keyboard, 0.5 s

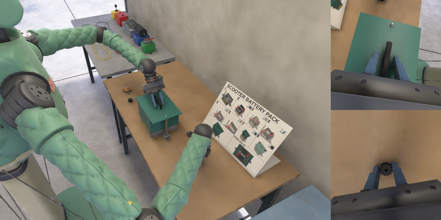R 165 1001 750, 0 100 0, 62 -1 78, 31. L -45 845 1022, 26 81 -52, -89 1 -45, 34. Base. Camera 1018, -1 66 75, 100 1 0

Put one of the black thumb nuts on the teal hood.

R> a24 r62 w26 x31 L> a4 r52 w5 q1 j1 z20
